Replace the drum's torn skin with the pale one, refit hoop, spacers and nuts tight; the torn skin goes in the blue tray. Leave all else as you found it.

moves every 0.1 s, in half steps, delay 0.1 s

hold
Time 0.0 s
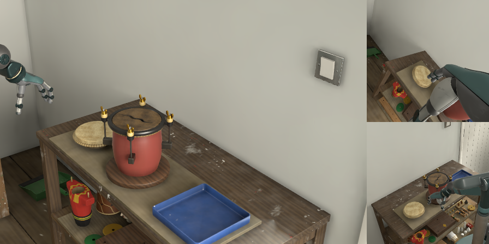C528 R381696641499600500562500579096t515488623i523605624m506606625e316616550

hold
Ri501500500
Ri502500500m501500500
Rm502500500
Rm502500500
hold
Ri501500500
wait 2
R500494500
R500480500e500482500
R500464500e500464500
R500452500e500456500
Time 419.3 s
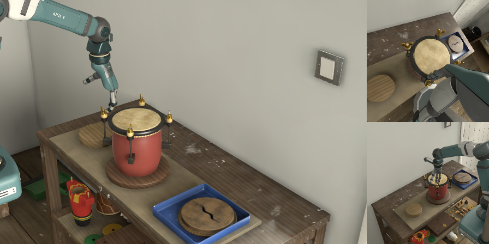C528 R435686642450580533568560457096t515488623i524606624m508607625e382594575

R506452499500498500500
R495432491502492499500m497498500
R483432484503482496500m502500500
R475450477504470495500m504500499
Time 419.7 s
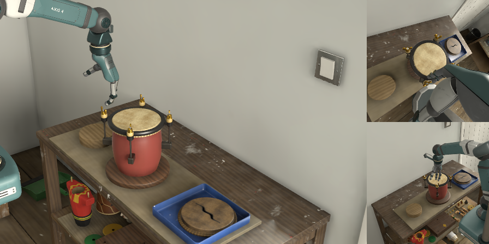C528 R435677642450580532569560459096t515488623i524606624m502606626e380593573

R471466474505464493500
R472474472505464493500
R471476470504466491500m501501500
R472476472504466491500
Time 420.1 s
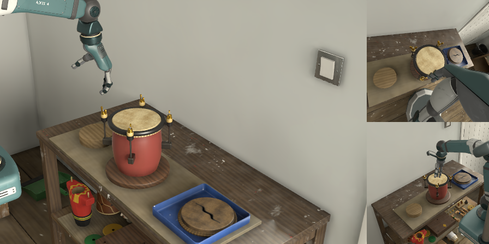C528 R429668636447582523580557479096t515488623i524606624m506606625e372591565

R474476471503464489500
R474478471503464489500
R479484477503474492500
R490492489501488497500
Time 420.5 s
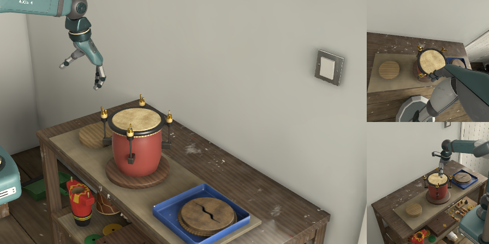C528 R423663629449585512586551503096t515488623i524606624m506607625e363591556

hold
hold
R501500502500500500500
hold
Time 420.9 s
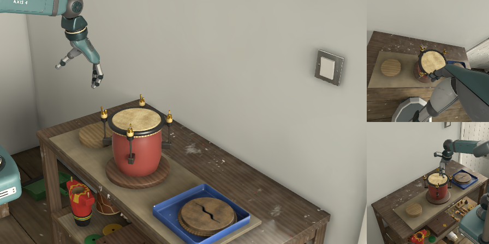C528 R422662628450586509587549508096t515488623i524606624m506607625e362591554

hold
hold
hold
hold
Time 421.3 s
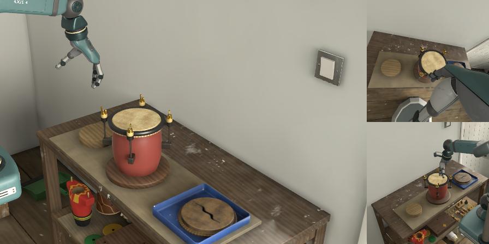C528 R422662628450586509587549508096t515488623i524606624m506607625e362591554

hold
hold
hold
hold
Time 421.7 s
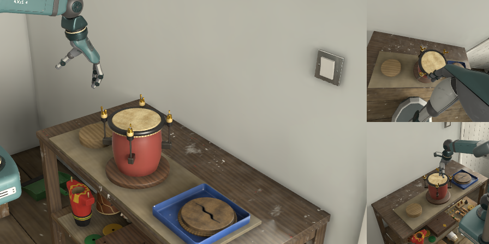C528 R422662628450586509587549508096t515488623i524606624m506607625e362591554

done
